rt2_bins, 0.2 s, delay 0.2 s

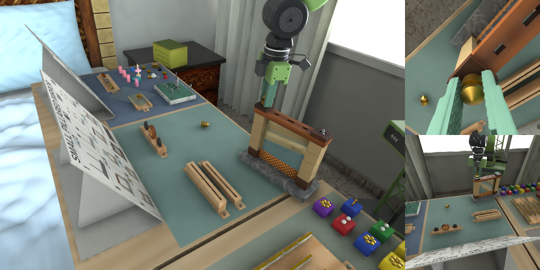R 727 21 211, 0 0 -100, -9 100 0, 23. Base. Camera 957 686 585, -6 -80 -59, -100 4 4

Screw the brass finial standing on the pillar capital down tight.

0 128 128 128 128 128 64 210 128 128 128
